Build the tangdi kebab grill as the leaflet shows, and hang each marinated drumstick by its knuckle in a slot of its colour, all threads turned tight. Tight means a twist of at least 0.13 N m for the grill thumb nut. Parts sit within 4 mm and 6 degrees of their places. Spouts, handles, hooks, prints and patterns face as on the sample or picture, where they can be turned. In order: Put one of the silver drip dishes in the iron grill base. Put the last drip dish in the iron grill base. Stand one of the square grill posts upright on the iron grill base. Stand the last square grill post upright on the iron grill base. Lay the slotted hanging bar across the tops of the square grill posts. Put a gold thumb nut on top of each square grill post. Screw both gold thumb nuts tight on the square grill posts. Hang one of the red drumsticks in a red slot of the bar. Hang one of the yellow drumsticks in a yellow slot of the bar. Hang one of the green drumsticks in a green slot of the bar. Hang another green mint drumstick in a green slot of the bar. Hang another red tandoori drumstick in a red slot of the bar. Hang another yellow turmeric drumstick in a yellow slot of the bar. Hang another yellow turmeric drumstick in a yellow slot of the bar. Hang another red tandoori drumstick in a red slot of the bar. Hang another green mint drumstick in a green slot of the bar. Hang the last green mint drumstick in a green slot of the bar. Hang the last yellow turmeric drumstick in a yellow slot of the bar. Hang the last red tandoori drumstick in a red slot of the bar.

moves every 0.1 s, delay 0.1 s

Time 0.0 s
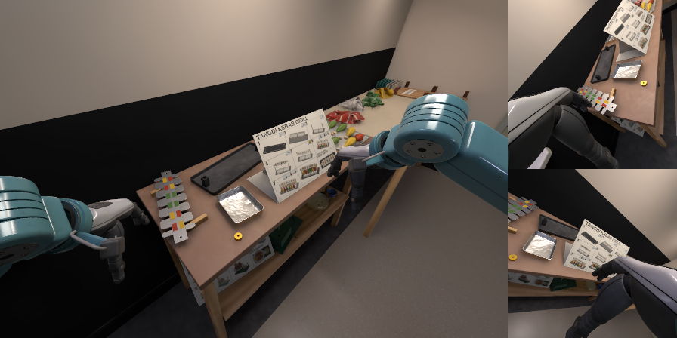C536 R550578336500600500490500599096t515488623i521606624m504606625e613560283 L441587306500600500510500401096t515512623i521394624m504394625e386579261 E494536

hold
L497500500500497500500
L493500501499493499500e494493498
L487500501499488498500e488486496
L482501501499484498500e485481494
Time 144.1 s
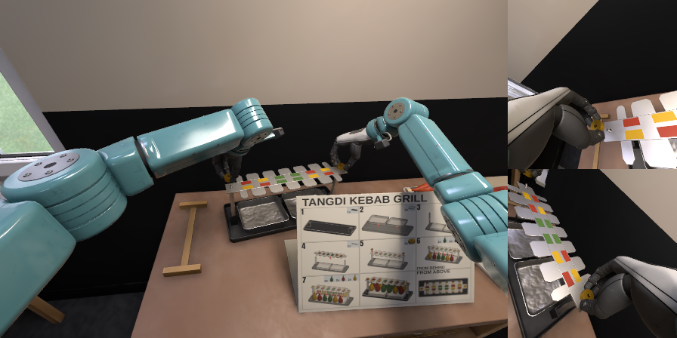C536 R570595384500600500437499578016t515531624i524562625m506562625e590564299 L482588360499600500570501428016t515468624i524438625m506437625e442545296 E494536

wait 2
L501501501
L501503501
L501505501499499500500
L501506501
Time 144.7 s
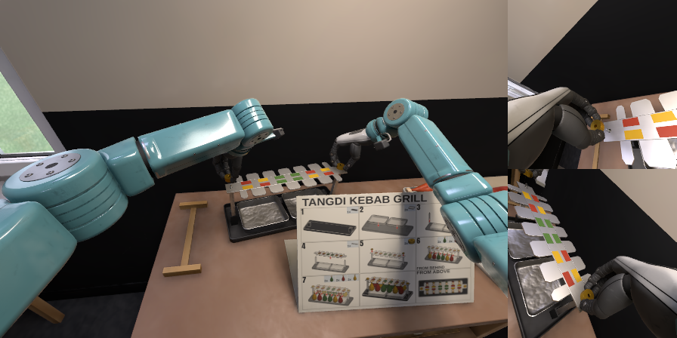C536 R570595384500600501437499578016t515531624i524562625m506562625e590565299 L482589360499600500570500428016t515468624i524438625m506437625e443545296 E494536

L502506502500500499500e502498500
L502506502e500497500
L501505501t502486496i498509498m501506497e500498500
L502506501
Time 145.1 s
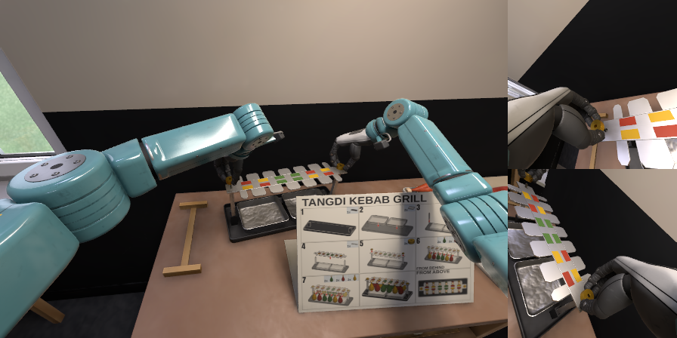C536 R571595385500600501437499578016t515531624i524562625m506562625e590565299 L483591361500600500570500429016t515468624i524438625m506437625e444545296 E494536

L502505501
L501506500
Ri498494498m501493497 L499506500
L499506501
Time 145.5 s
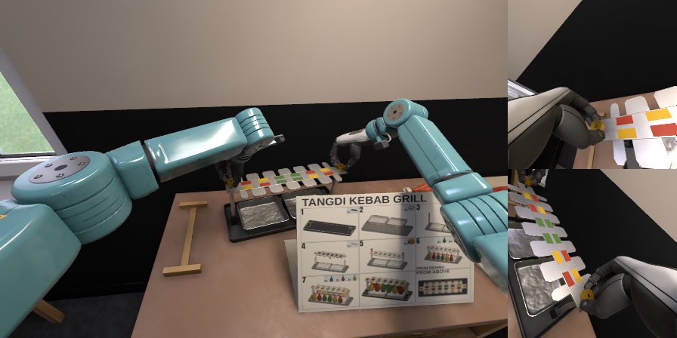C536 R570595385500600501437499578016t515531624i524562625m506562625e590565299 L483594361500600500570500429016t516469625i523437626m507438625e444546296 E494536

L500507500
R500500501 L500500500
hold
hold
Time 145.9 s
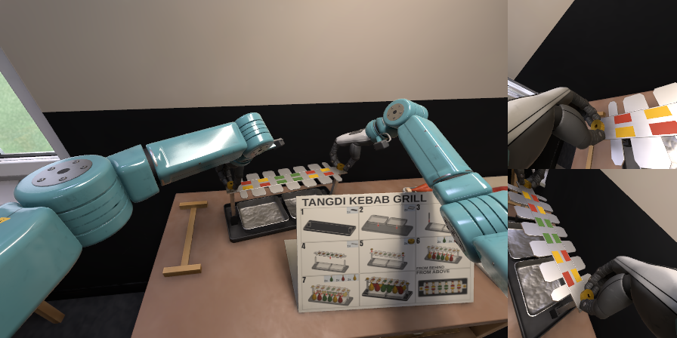C536 R570595385500600500437500578016t515530624i523562625m507562625e590564299 L483594361500600500570500429016t516469625i523438626m507438625e444547296 E494536

hold
hold
hold
L500497500
L501495500499499500500
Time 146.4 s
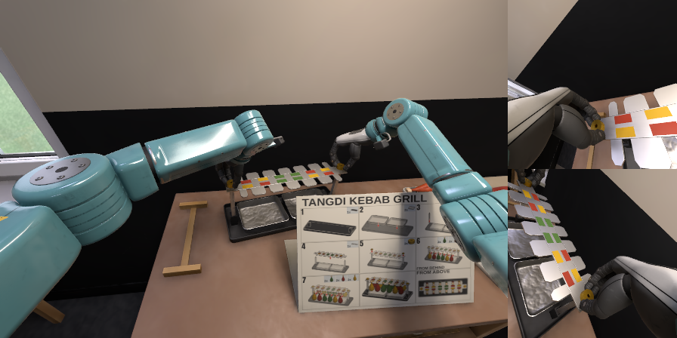C536 R570595385500600500437500578016t515530624i523562625m507562625e590564299 L483594361500600500570500429016t516469625i523438626m507438625e444546296 E494536

L501494501
L501496501
L500498501
L500501501
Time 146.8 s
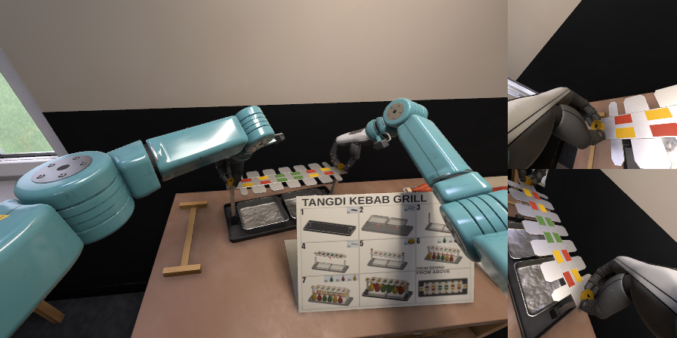C536 R570595385500600500437500578016t515530624i523562625m507562625e590564299 L483593362500600499571499429016t516469625i523438626m507437625e445546296 E494536

L500504500
L500506500
L500505500i499509497m499505499
Rt501513496i500495499 L500505500
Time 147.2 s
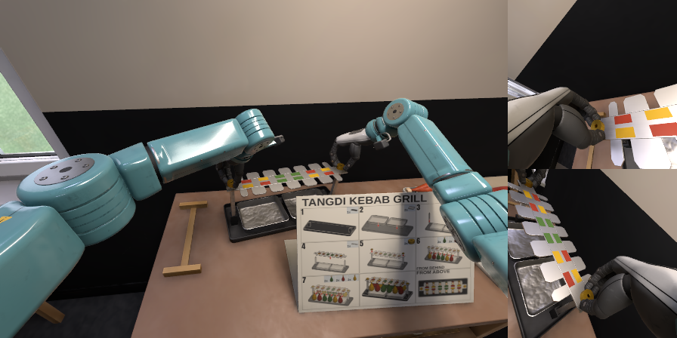C536 R570595385500600500437500578016t515530624i523562625m507562625e590564299 L483595362500600499571499429016t516469625i523438626m507437625e445547296 E494536

hold
hold
hold
L499500499
R500500500500504500500t501510498i499496499m499495498 L498500499501504500500t501490497i499506498m500504498
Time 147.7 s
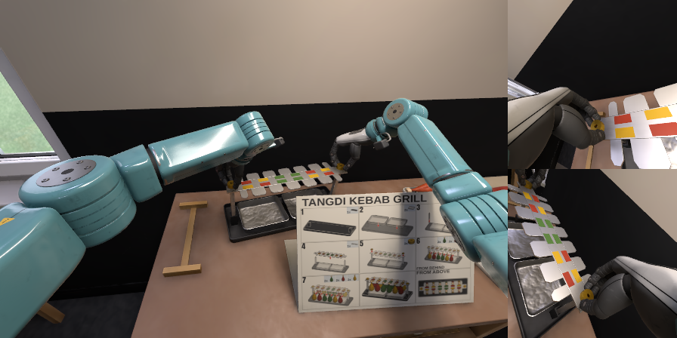C536 R570595385500600500437500578016t515531624i524562625m507562625e590564299 L483595362500600499571499429016t516469625i524438626m506438625e445547296 E494536

R500500500500522499500t500503499i500499499m500498499 L499501500501522500500t500496499i500502499m500501499
R500501500500541499500t500499500i500501500m500501500 L499501500500542500500t500501500i500499500m500499500
R500501499500551500500 L499500499500553500500t500501500i500499500m500498500e447500496
R500500500501554501500 L499500499500555500500t500501500i500499500
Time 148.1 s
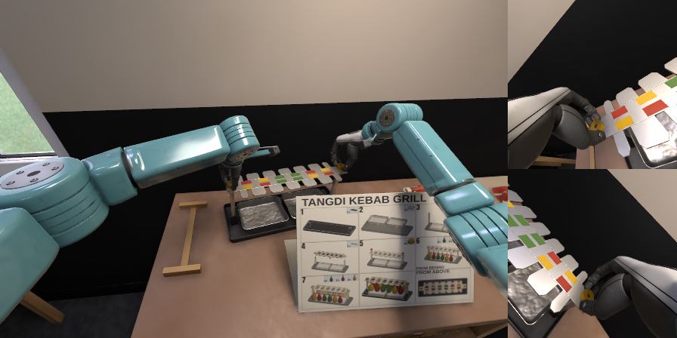C536 R571595384501600500480500598019t515529624i524563625m507563625e592570295 L483596362499600500528500404019t516471625i524436626m506436625e429548296 E494536

R499500501501555501500 L500500500499556499500m500499500
R499500501500554500500 L500500500499555499500
R500500501500551500500 L500500501500552499500t499500500e480500494
R500500500500548500500 L500500501500548499500i500499500m500499500
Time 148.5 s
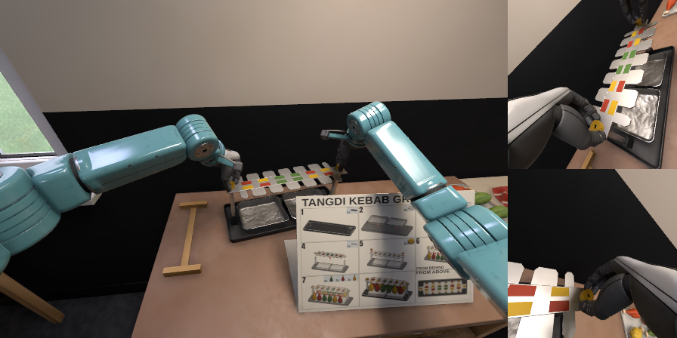C536 R571595385500600500553500585020t515529624i524563625m507564625e583571299 L483596361499600499453499412021t516471625i524436626m506435625e417549293 E494536

R500499500500545500500t501496500i500505500m500504500 L500499501500545499500t499504500i500495500m500495500
R500499500500543500500 L500500501500544499500
R499500500500537499500t501496500 L499500501500538500500i500497499m500498500
R499500500500508499500t500499500i500501500 L501500500501509500500
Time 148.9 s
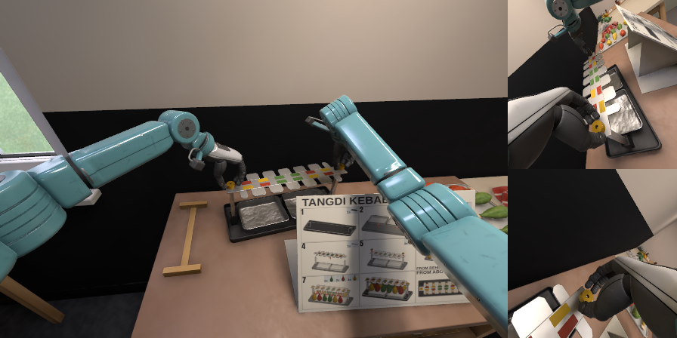C536 R571595385500600501592500539027t516525625i524568625m507567625e567563305 L483596362500600499411499454028t515475625i524431626m506431625e422552294 E494536

R500500500500476500500 L501500499501477500500
R502500499500464500500 L500500499501465500500t500500499e479490495
R501500499500471500500 L501499499500472500500
R500500500500480500500t500501500 L500500500500480500500t500499500
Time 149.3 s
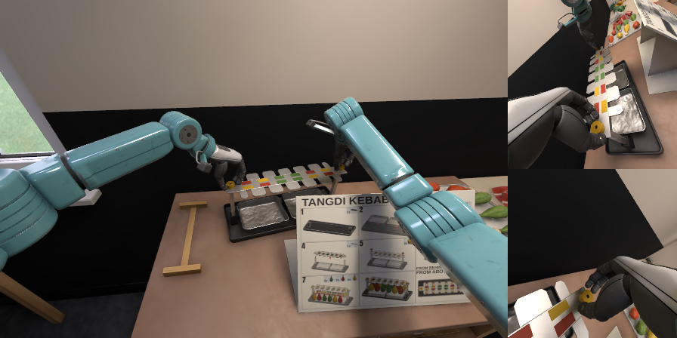C536 R571595385500600501572499569028t516525625i524568625m507568625e577570302 L483595362500600500432500427028t515475624i524432625m506432625e416549293 E494536

R499501500500484500500m499500500 L500500501500484500500e499504499
R500500500500485500500 L500500500500485500500
R500500500500485500500 L501500499500485500500e502508500
R501500500499486500500 L500500500500485500500
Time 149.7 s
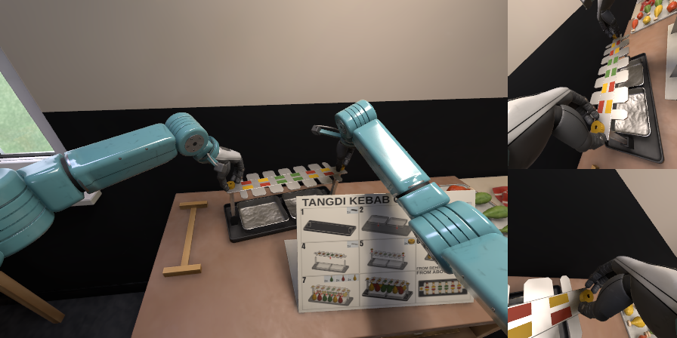C536 R570595384500600501552499585027t516526625i524568625m506568625e582572299 L483595361500600500453500412027t515474625i524432625m506432625e416550292 E494536

R500500500499485500500 L500501500500485500500
R500500500500473501500e520500492 L500500500500473500500
R500501500500456501500 L500500500499456500500
R501501500500446500500 L501500500500446500500
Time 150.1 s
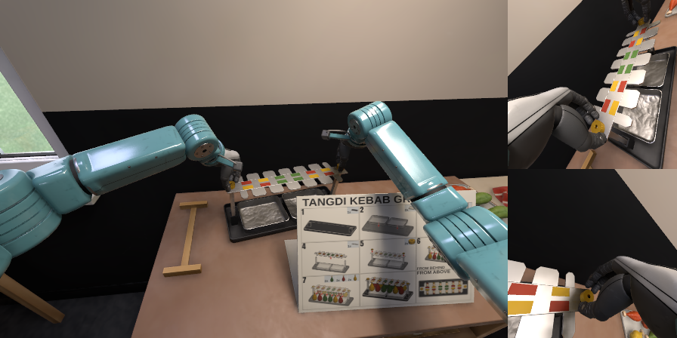C536 R570595384500600500517500598027t516526625i524568625m506568625e589572296 L483596361500600499488499401027t515474625i524432625m506432625e421550294 E494536

R501500500500443500500t499502500m500499500 L501500501500442501500t500498500e546495508
R500499500500445501500 L500500500500445501500t500496500i500503501m500504500
R500499501500449501500t500506499i499498500m500497499 L500500500500449501500e553494502
R499500501500463501500t500503500i500497500m500497500 L500500499500463501500i500504500e542491500
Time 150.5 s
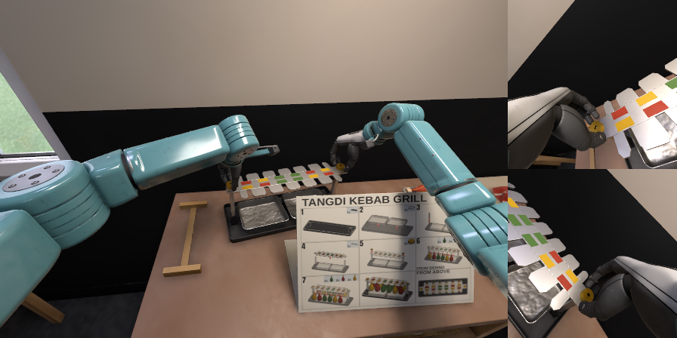C536 R571595384500600500443500582024t515528624i524567625m506566625e591566298 L483596362500600499562499421022t515471625i524433626m506435625e440549296 E494536

R499500500500497500500t500503500i500499500m500499500 L500500500500498501500t500496499i500502499
R499500499500529500500t500506498i500498499m500498499e507523489 L500500500500529500500t500492498i499503499m500503499
R500499499501537500500t501510497i499497499m500496498 L498500499500536500500t500491498
R500499500501529500500t501510497i499496499 L499500499500529500500t500491498i499503499m500504498
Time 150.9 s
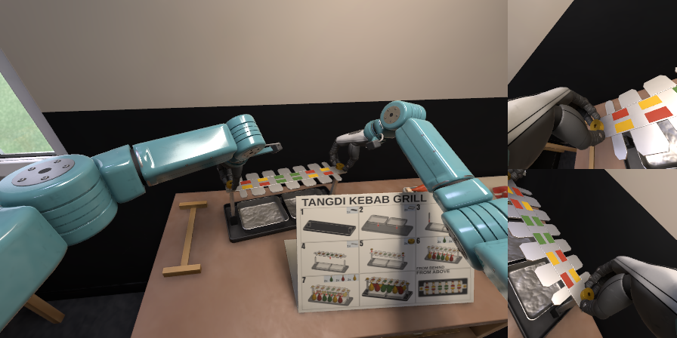C536 R570595384500600500460500592018t515532624i524566625m506565625e591570296 L483595361499600500545500411018t516468624i523435625m506435625e435547296 E494536

R501499501501522500500i499495499m500495499 L501500500500522499500t500493498
R501499501500519500500 L501499500500519499500i500504499
R500499500500519500500 L499499500500519499500t499494498m500504499
R499499500500519500500t502509498m500495498 L499499500500519500500
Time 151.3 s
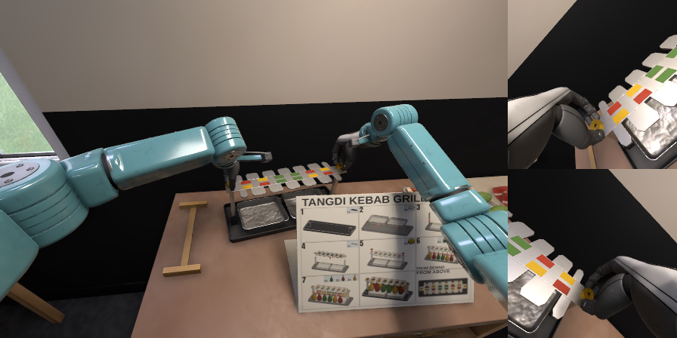C536 R571595384500600501489499599017t515532624i523565625m506563625e591572295 L483595361500600500517500401017t516468624i524436625m506436625e426548295 E494536

R499499500500519500500i500495499 L500499500500519500500i500503499
R500499500500519500500 L500500500500519500500
R500499500500519500500 L500500500500519499500t500494499i500502500m500503499
R500499500500519500500t501508498i499497499m500497499 L500499500500519499500
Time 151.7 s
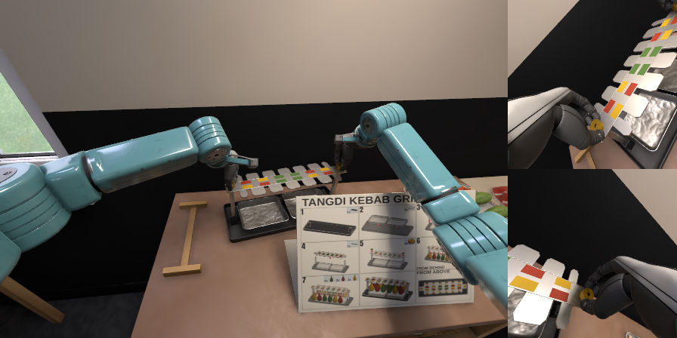C536 R571595384500600501517500599017t515532624i524564625m506563625e588573296 L483596361500600500489500401017t516468624i524436625m506436625e420549294 E494536

R499499500500519500500t501506498 L500499500500519500500i499502500
R499499500500520499500t501505499i499498500m500498500 L500500500500519500500t500496499i499501499m500502499
R500499500500527499500m500498499 L500500500500527500500t499497499e491499497
R500499500500537500500 L500500500499538500500t499498500i500500499m500501500
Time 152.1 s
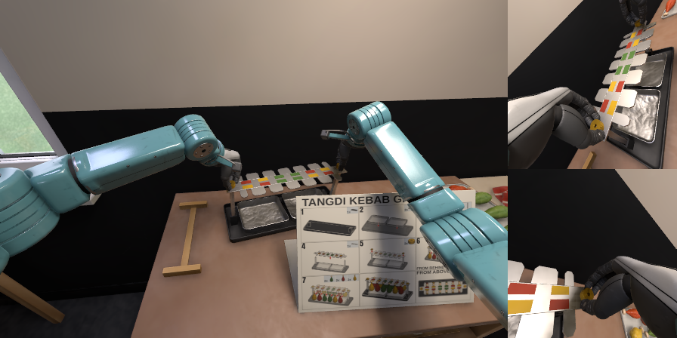C536 R571595384500600501547500588018t515531624i524565625m506564625e583573298 L483596361500600500459500409018t516469624i523436625m506436625e417550293 E494536

R500500500500540500500t501503499i500498499m500498499 L499500501500540500500t500499500i500501500
R499500500500531500500t500501500i500500499m500499500 L500500501501531499500t500499500i500500501m500501500
R500499500500520500500t500499500i500501500m500501500 L500500500501521499500t500500499m500499500
R500499499500515500500t500499500i500502500m500502500 L500500499500515500500t500501500i500499500m500498500
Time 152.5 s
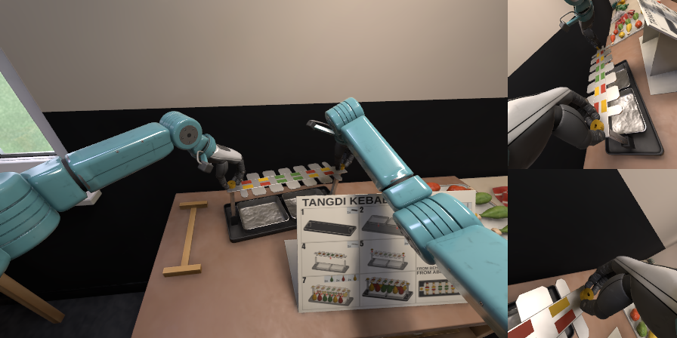C536 R571595385499600501581500559020t514530624i524565625m507564625e573569303 L483595362501600500423500436019t516470625i524435626m506435626e417552293 E494536

R500500499500514499500t500498500i500503500m500503500 L500500499500514501500t500502500i500498500m500497500
R500501500500513499500t500498500i500503500m500503500 L501500500500514500500t500503500i500497500m500497500
R500500500500514500500t500497500i500501500 L500500500500514500500i500498500
R500500500500514500500 L500500500500514500500i500500499m500499500
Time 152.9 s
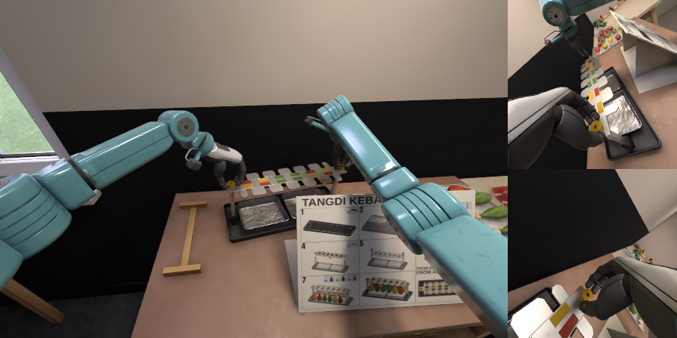C536 R571595384500600501591500541025t514528624i524568625m507567625e567565305 L483595361500600500412500453025t516472625i524433625m506432626e421553293 E494536

R500500501500510500500t501498500 L500500500500510501500i500501500
R500501501500490500500e505511496 L500501500500491501500m500501500
R500500500500469500500 L500500500500469501500
R501500499500457500500 L500500499500457500500
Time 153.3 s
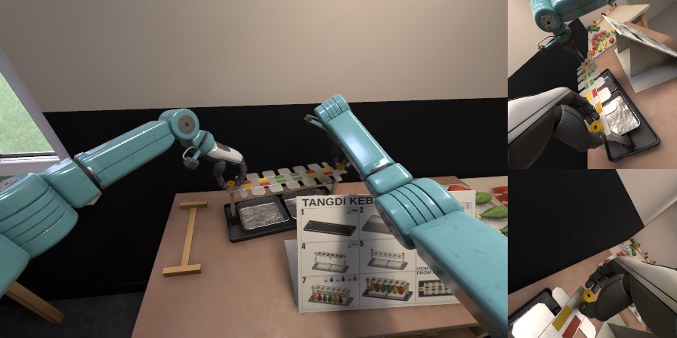C536 R570595385500600501585500552026t515526624i524568625m507568625e569568303 L483596361499600500418499443025t516473624i524434625m506432626e419553293 E494536

R501500499500453500500 L501499499500454499500t500501500i500499500e490501497
R501501500500451500500 L500500500500451499500
R500501500500448500500 L500500501500447500500m500499500
R500500500499445501500 L501500501500444500500
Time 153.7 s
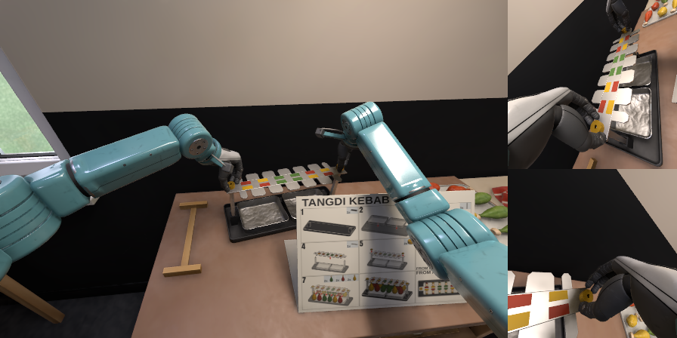C536 R571596385501600500531499595027t515526624i524568625m507568625e583576297 L482596361500600499474499403026t516474624i524433625m506433626e419552293 E494536

R500500500499442501500 L501499501501442500500
R500499501500443501500t500503500i500498500m500497500 L500499501501442501500t499497500i500503500m500504500
R500499501501448501500t500502500i499500500m500499500 L500500500500447501500t500497499i500501499m500502499
R500499500500453501500t500506499i500498500m500497499 L500501499499453500500t500493498i500503499m500504498e550489503
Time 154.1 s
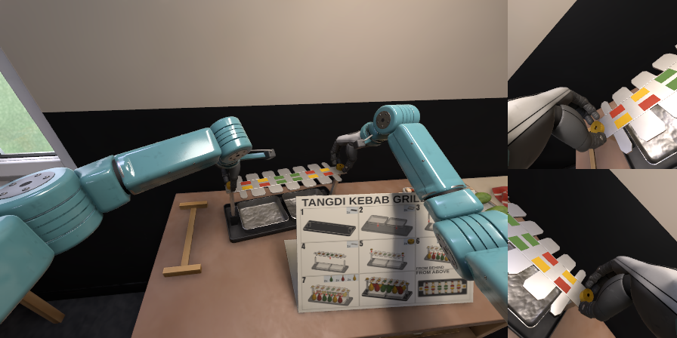C536 R571595385500600500454500589024t515528624i524567625m507566625e589570297 L483596362500600500551500414023t515472624i524434625m506434625e436552296 E494536

R499500500500514500500t500502500i500497500m500498500 L500500500500514500500t500499500i500501500m500501500e485500499
Rt500503500i500499500m500498500 Lt500496500i500502500m500502500
Rt501506498i500498499m500497499 Lt500493499i500504500m500504499
Rt501510497i499497499m500496498 Lt500490497i499504499m500505498
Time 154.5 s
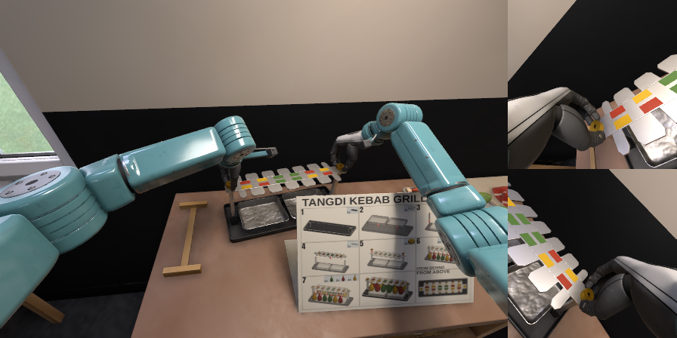C536 R571595384501600500466500594020t515530624i524565625m507565625e590572296 L483595362500600500540500408019t516469624i524436625m506435625e434551296 E494536

Lt500491497i499505499m500507498
Ri499496499m500495498 L499500500
Ri500495499 Lt500491498
hold
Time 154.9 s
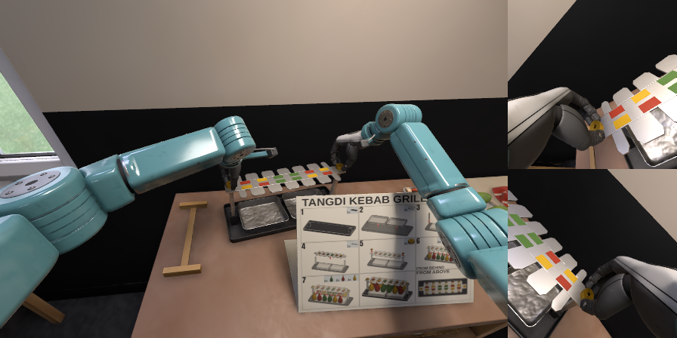C536 R570595384500600500466500594018t515532623i523565625m507564625e590572296 L483596362500600500540500408017t516469624i523438625m506436625e433551296 E494536

R501500500t501510497m499494498 Lt500489497i500504499
Rt502518494i499492498m499491497 Lt501481494i499508498m499510496
Rt502521493i498490497m499490496 Lt502478492i499509497m499512495
Rm500489496 Lt502477492i499510497m499513495
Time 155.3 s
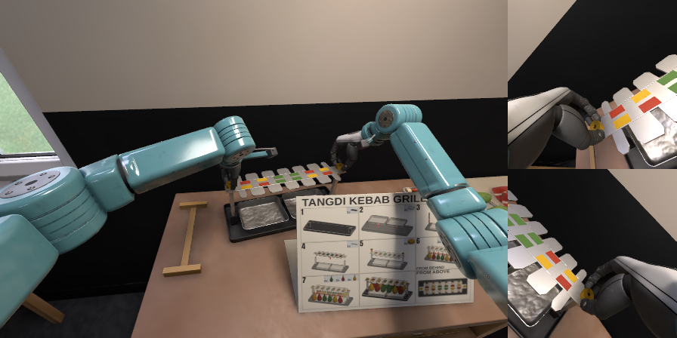C536 R570595384500600500466500594016t515533623i524564625m506563624e590571296 L483596362500600500540500408015t516468624i524439625m506436625e433551296 E494536

Rt502521493i498489497
Lt501478492
Rt502521492 Li498509497
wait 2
R501502500t501514495i499493498m499492497 L501501500
R503503501500504500500 L501502500500504500500t501477491i498510497m500514494
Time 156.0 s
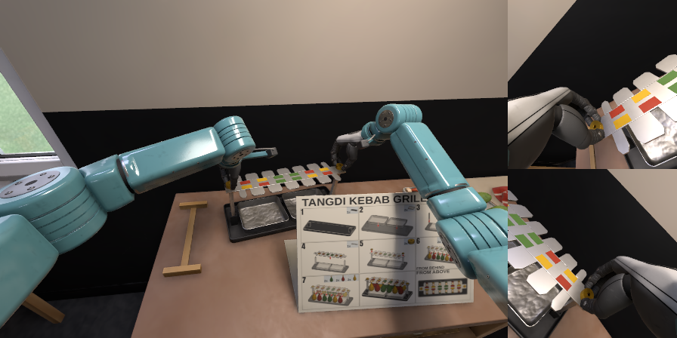C536 R570595384500600500466500594016t515533624i524564625m507563625e590572296 L483596362500600500540500408015t516467624i524439625m505436625e433551296 E494536

R503503500499522500500t501515495 L501502500500523500500
R501503500499542500500t502518494i498491497m500491497 L500502500499543500500
R499503500500554500500t502520493i498490497m500490496 L499502500499554500500
R500503500500556499500t502522491i498489496m500489495 L499502500500556500500e468503492
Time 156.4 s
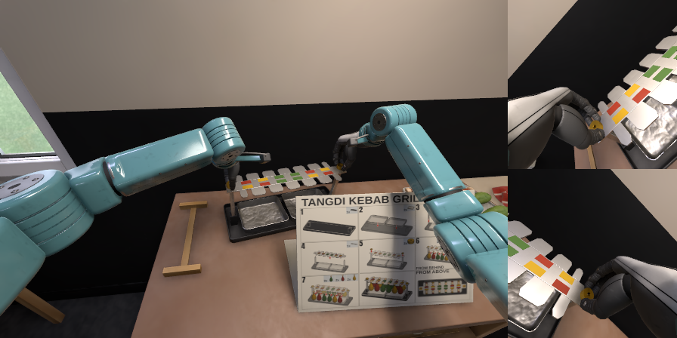C536 R571596385500600500504500600016t515532624i524564625m506563625e587575296 L483596362500600499501499400014t516467624i523439625m505437625e422553294 E494536

R500502501500553499500 L500502500500553499500
R500502501500550499500t502521492m499490496 L500501501500550499500t500478492m500513495e492499497
R500502500500547499500t501511497i499495499m499495499 L500501501500547499500t500489497i499504499m500506498
R501502500500544499500t500500501i500501500m500500501 L500501501500544500500t500500499i500499500m500499500
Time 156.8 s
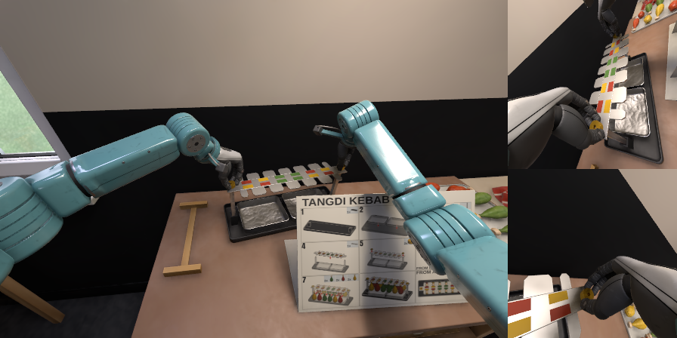C536 R571596385499600500570500571015t515532623i524563624m506562624e573571302 L483596362500600499433499426015t516468624i523439625m505437625e418553293 E494536

R501502500500541499500t500499500i500501500m501501500 L501502501500541500500t500501500i500499500
R500502500499530499500t500499500i500502500m501502500 L501501501500530499500t500501500i500498500m500498500
R499501500500515499500t500499499i500503500m500503499 L500500500500515499500t500501500i500498500m500498500
R499500500500492500500m500503500 L499500500500492500500t499502500i500497500m500496500
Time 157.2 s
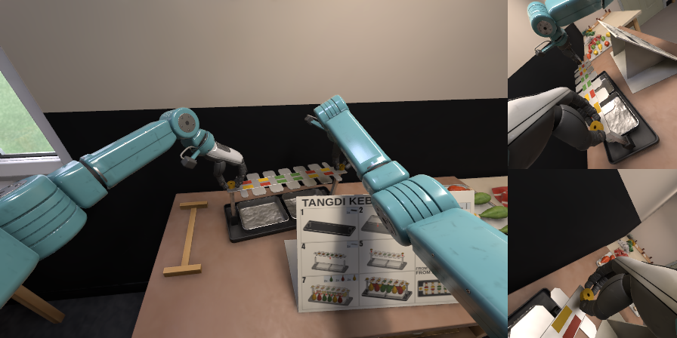C536 R571596385500600499596500529020t515529624i524565625m507564625e561560307 L483596362500600500406500466020t517471624i523437625m505435625e426554295 E494536

R500500500500472500500 L500500500500473501500i500497500m500498500
R501500500500462500500t501499500i500499500 L500500499500462500500t499502500
R501500500500457500500i500499500 L501500499500458500500i500498500
R500500500500455501500 L501500500500455500500t499502500
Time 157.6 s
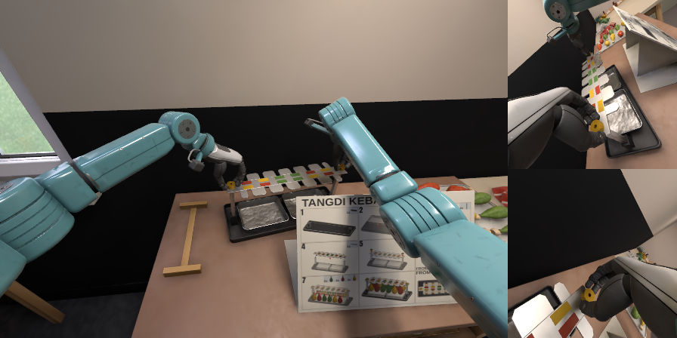C536 R571596385500600500578500563023t515528624i524566625m507566625e573572301 L482596362499600500426499433024t516473624i523434625m505433625e417554292 E494536

R500500500500452501500 L501500500500452500500m501500500
R501500500500448501500 L500500500500448500500i500499500
R500500500500452501500 L500499501501451499500
R500499501500465501500 L501499501501464499500m500499500
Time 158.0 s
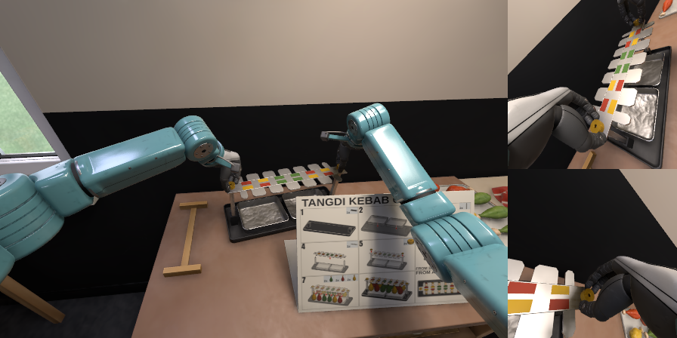C536 R571596385501600500518500598023t516528624i524566625m507566625e586576296 L482596362499600499486499401026t516474624i523433625m506433625e422552294 E494536

R500500501500476501500i500501500m500501500 L500500501500475500500
R499500501500480501500t499499500 L500500500500480500500
R500500500500481501500 L500500500500481500500
R501500500500481500500 L500500499500481500500e517495504
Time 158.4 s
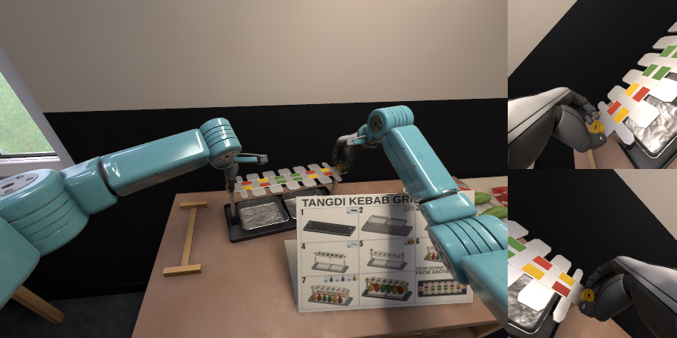C536 R571596385500600500482500598024t516528624i524567625m507567625e588574296 L483596362500600500523500403027t516474624i523433625m506432625e429552295 E494536

R500500500500476500500t500503501i500497501m500496501 L500500500500476501500t500495500i500504500m500505500
R500500500500466500500 L501500500500466501500
R501500500500460501500i500496500m500495500 L501500500500460500500i500504500m500505500e545492501
R500500500500471501500t500505500i500494500m500494500 L501500499500471500500t500496500i500505500m500505500
